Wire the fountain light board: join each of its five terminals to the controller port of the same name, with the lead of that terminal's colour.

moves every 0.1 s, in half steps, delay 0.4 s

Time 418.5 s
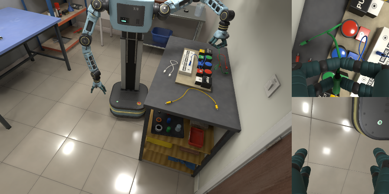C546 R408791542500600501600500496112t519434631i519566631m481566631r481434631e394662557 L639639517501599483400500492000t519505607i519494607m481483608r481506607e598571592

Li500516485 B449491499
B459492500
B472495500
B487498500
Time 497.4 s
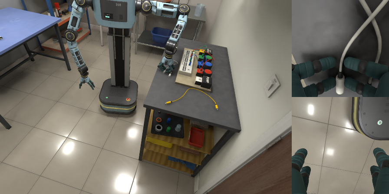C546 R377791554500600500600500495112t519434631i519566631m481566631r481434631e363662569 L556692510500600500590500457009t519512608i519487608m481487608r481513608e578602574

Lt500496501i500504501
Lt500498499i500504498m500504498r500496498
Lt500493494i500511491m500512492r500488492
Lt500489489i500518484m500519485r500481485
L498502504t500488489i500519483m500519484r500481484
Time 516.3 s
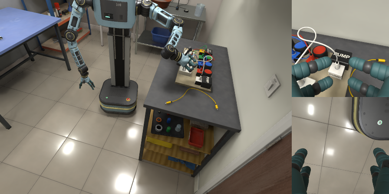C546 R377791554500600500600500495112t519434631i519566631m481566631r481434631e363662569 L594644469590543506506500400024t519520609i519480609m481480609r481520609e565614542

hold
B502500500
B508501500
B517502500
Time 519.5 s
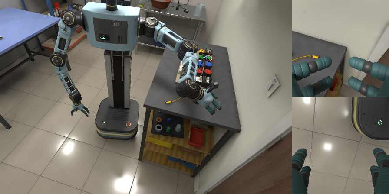C546 R383791470500600500600500495112t519434631i519566631m481566631r481434631e369662485 L599641382586550511512501401024t519520609i519480609m481480609r481520609e567612452

L509498515496496506500
L522498531491490515500
L542498555480478527500
L557500574473468538500
L568500587469460544500
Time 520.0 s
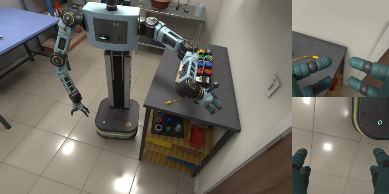C546 R383791470500600500600500495112t519434631i519566631m481566631r481434631e369662485 L599641383586550511512501401024t519520609i519480609m481480609r481520609e567612452

L573500593467454544500
L571500593467450544500
L571504591467448542500
L568514589469446540500
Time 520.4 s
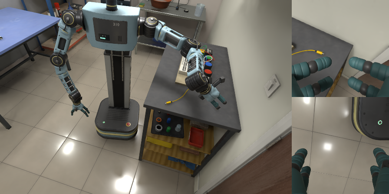C546 R383791470500600500600500495112t519434631i519566631m481566631r481434631e369662485 L606641392575564515525493403024t519520609i519480609m481480609r481520609e573611458

L566528584471446538500
L557546576471444538500
L549564565470442536500
L538580551470440532500
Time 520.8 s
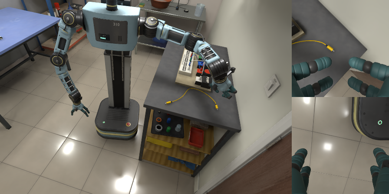C546 R383791470500600500600500495112t519434631i519566631m481566631r481434631e369662485 L618643407552584518553485417024t519520609i519480609m481480609r481520609e580607471

L529590540472438530500
L522596531472438528500
L518598525474438526500
L516596521477446522500
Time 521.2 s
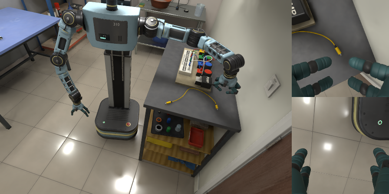C546 R383791470500600500600500495112t519434631i519566631m481566631r481434631e369662484 L627652419526595516580488441024t519520609i519480609m481480609r481520609e583605480

L513590519481458515500
L509572515489474509500
L505550512
L501526508
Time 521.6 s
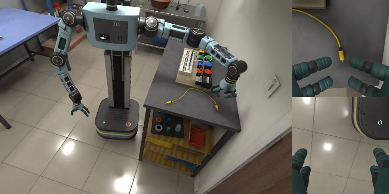C546 R383791470500600500600500495112t519434631i519566631m481566631r481434631e369662484 L630668424506600507597496475024t519520609i519480609m481480609r481520609e584606483

hold
hold
hold
L498516502
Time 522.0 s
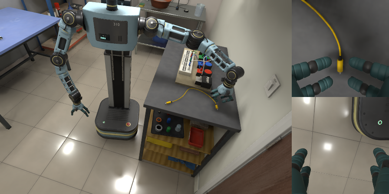C546 R383791470500600500600500495112t519434631i519566631m481566631r481434631e369662484 L632680426500600501599500490024t519520609i519480609m481480609r481520609e583608482

L498532502498500500500
L498546502
L498546502
L498540502
L498532502
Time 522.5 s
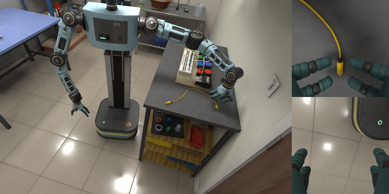C546 R383791470500600500600500495112t519434631i519566631m481566631r481434631e369662484 L632681426500600501599500490024t519520609i519480609m481480609r481520609e583609482

L498526502
L498520502
L498512502
L498508502
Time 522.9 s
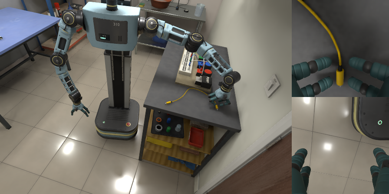C546 R383791470500600500600500495112t519434631i519566631m481566631r481434631e369662484 L632689426500600500599500490024t519520609i519480609m481480609r481520609e582612480

Li500500501
hold
Lm500499501r500500501
Lt500500501
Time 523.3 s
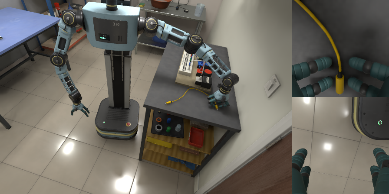C546 R383791470500600500600500495112t519434631i519566631m481566631r481434631e369662484 L632692426500600500600500490023t519520609i519480608m481481609r481520609e582614479

Lt500496501i500504501m500504501r500496501
hold
Lt500496501i500504501m500504501r500495501
Lt500495500i500504500m500505500r500495500
Li500504500m500505500r500495500
Lt500496501i500504501r500495501
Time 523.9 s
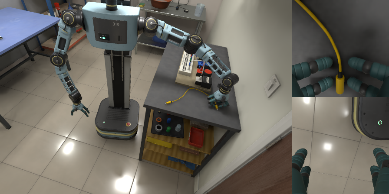C546 R383791470500600500600500495112t519434631i519566631m481566631r481434631e370662484 L632692426500600500600500490020t519518609i519482608m481482609r481518609e581614478

Lt500496501i500504501m500499501r500501501
Lt500496501i500504501
Lt500495500i500504500
Lt500496501i500504501
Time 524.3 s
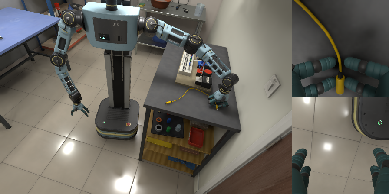C546 R383791470500600500600500495112t519434631i519566631m481566631r481434631e370662484 L632693426500600500599500490009t519512608i519487608m481487608r481513608e581614478

Lt500496501i500504501
Li500502501
Lt500496496i500507495m500508495r500492495
Lt500491492i500514488m500516489r500484489
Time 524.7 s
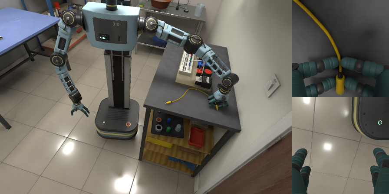C546 R383791470500600500600500495112t519434631i519566631m481566631r481434631e369662484 L632693426500600500599500490001t519507609i519491608m481486608r481514608e581614478

Lt500488488i500519482m500520483r500480483
Lm500518485
L498500502t500489491i500516486r500482486
L498492502t500490492
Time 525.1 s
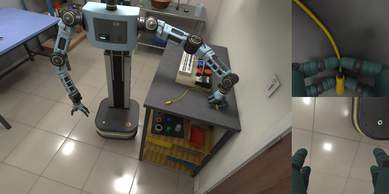C546 R383791470500600500600500495112t519434631i519566631m481566631r481434631e369662484 L632693426500600500599500490000t519506609i519491609m481487608r481513608e581615478

L498478502
L498462502
L496434500r500482485
L492398499
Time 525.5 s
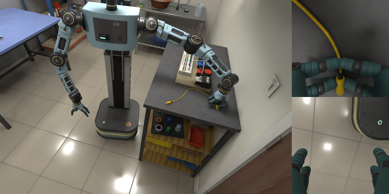C546 R383791470500600500600500495112t519434631i519566631m481566631r481434631e369662484 L632693426500600499599500490000t519504607i519494607m481489607r481511607e581614479

L488370497
L484356497
L474356500500502502500
L456362505502506502500
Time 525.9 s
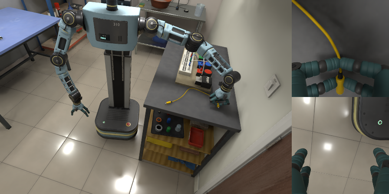C546 R383791470500600500600500495112t519434631i519566631m481566631r481434631e369662484 L632686426500600500599500490000t519504607i519494607m481489607r481511608e582612481

L431384513502508502500
L403414523504510500500e505458566
L382444532506512500500
L366468537506516502500
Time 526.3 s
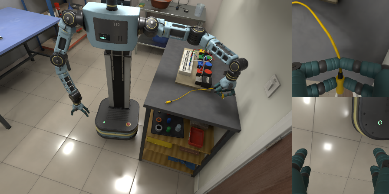C546 R383791470500600500600500495112t519434631i519566631m481566631r481434631e369662484 L629663425500600500599500489000t519504607i519494607m481489607r481511608e584603486

L359482542506518502500
L353488542506518502500
L353490544508518501500
L351490545508516501500
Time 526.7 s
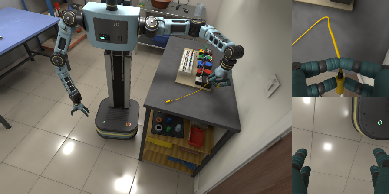C546 R383791470500600500600500495112t519434631i519566631m481566631r481434631e369662484 L614649428502600502599499483000t519504607i519494607m481489607r481511608e585596497

L355490542506516504500
L358490540504514504500
L376490537504510504500
L406492529504508502500
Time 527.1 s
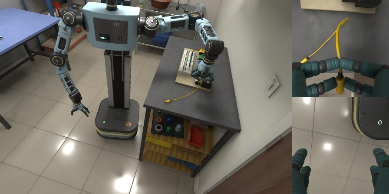C546 R383791470500600500600500495112t519434631i519566631m481566631r481434631e370662484 L590647435503600505596498473000t519504607i519494607m481489607r481511608e583590507

L437494520
hold
hold
hold
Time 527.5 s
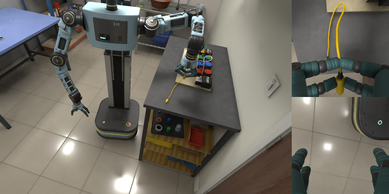C546 R383791470500600500600500495112t519434631i519566631m481566631r481434631e370662484 L568645441504600507594499466000t519504607i519494607m481489607r481511608e582588511

hold
hold
hold
hold
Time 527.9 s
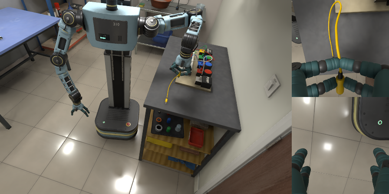C546 R383791470500600500600500495112t519434631i519566631m481566631r481434631e370662484 L563645442503600508594500465000t519504607i519494607m481489607r481511608e582588511

L498500502
hold
hold
hold
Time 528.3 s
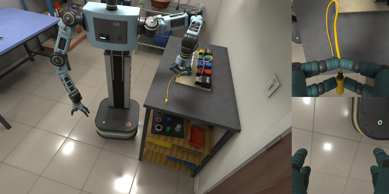C546 R383791470500600500600500495112t519434631i519566631m481566631r481434631e370662484 L563645442503600508594500465000t519504607i519494607m481489607r481511608e582588511

hold
hold
hold
B498500500
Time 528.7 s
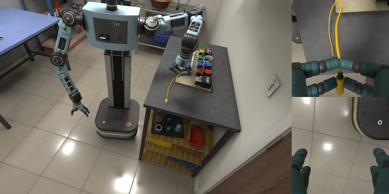C546 R383791470500600500600500495112t519434631i519566631m481566631r481434631e370662484 L563645442503600508594500465000t519504607i519494607m481489607r481511608e582588511

B493500500
B486499500
B477498500
B469498500
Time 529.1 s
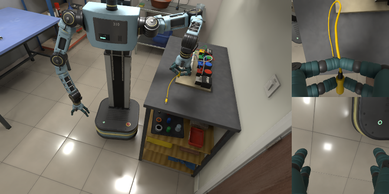C546 R383791470500600500600500495112t519434631i519566631m481566631r481434631e370662484 L563645442503600508594500465000t519504607i519494607m481489607r481511608e582588511

B462498500
B456497500
B450496500
B444496500
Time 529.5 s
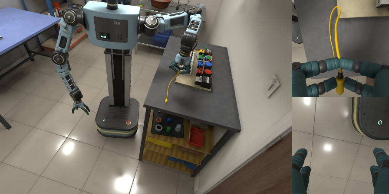C546 R383791477500600501600500495112t519434631i519566631m481566631r481434631e369662490 L563645449503600508594500465000t519504607i519494607m481489607r481511608e582587517

B439496500
B435496500
B432495500
B430495500
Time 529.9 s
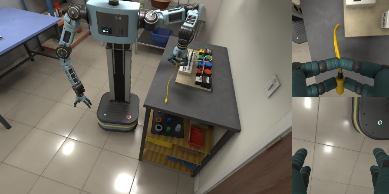C546 R383791496500600500600500495112t519434631i519566631m481566631r481434631e369662508 L562645469503600508594500465000t519504607i519494607m481489607r481511608e581587535

B428495500
B427495500
B426495501
B427495501
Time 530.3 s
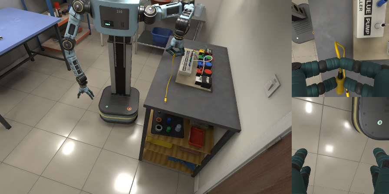C546 R382791525500600500600500495112t519434631i519566631m481566631r481434631e368662535 L561645497503600508594500465000t519504607i519494607m481489607r481511608e581587562

B429496500
B432496500
B436496500
B440496500
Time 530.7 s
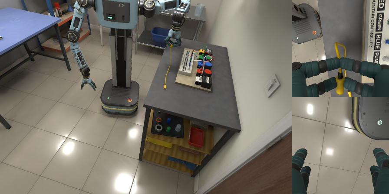C546 R381791556500600500600500496112t519434631i519566631m481566631r481434631e368662566 L561645528503600508594500465000t519504607i519494607m481489607r481511608e580588593

B445496500
B450496500
B456497500
B463498500
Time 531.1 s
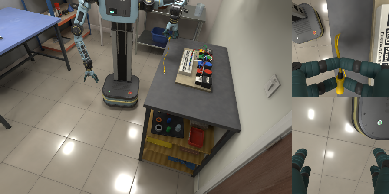C546 R381791584500600500600500496112t519434631i519566631m481566631r481434631e367662595 L560645557503600508594500465000t519504607i519494607m481489607r481511608e580588623

B470498500
B478498500
B486499500
B493500500
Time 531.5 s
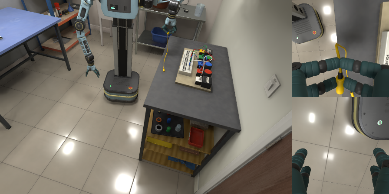C546 R380791605500600500600500495112t519434631i519566631m481566631r481434631e367662617 L560645578503600508594500465000t519504607i519494607m481489607r481511608e579588644

hold
hold
hold
hold
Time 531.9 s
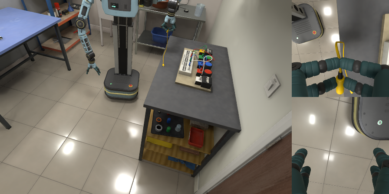C546 R380791613500600500600500495112t519434631i519566631m481566631r481434631e366662627 L559645586503600508594500465000t519504607i519494607m481489607r481511608e579588654

hold
L510498505500508500500
L525498508500516500500
L543496511500534500500
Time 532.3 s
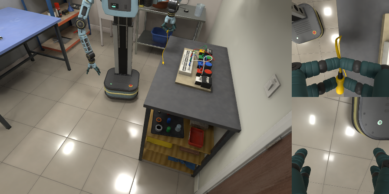C546 R380791613500600500600500495112t519434631i519566631m481566631r481434631e366662628 L560645586503600508594500465000t519504607i519494607m481489607r481511608e579588655

L555494516500548500500
L561494516500562498500
L561494514498570498500
L559496508498574498500
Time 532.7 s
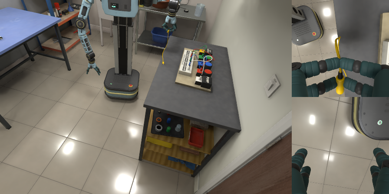C546 R380791613500600500600500495112t519434631i519566631m481566631r481434631e366662628 L562645586503600508592500460000t519504607i519494607m481489607r481511608e579587656

L556496502500576498500
L552498498505576492500
L550498495509576481500
L546500493510574471500
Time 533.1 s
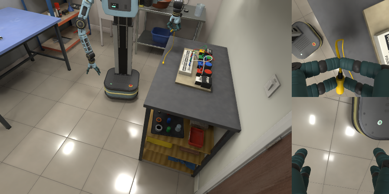C546 R380791613500600500600500495112t519434631i519566631m481566631r481434631e366662628 L572645588506600506572500431000t519504607i519494607m481489607r481511608e577586660

L541500489509572463500
L537502487507568455500
L535502486502564450500e494490506
L535502484498560446500e493490515
